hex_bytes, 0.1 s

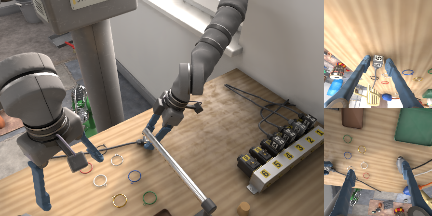R -190 489 290, 0 100 0, -60 0 -80, 124. L -41 642 519, -46 88 -7, 16 0 -99, 41. Camera 665, 0 70 71, 100 0 0

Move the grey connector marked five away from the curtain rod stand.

800800800800800800000800800800800800800FED
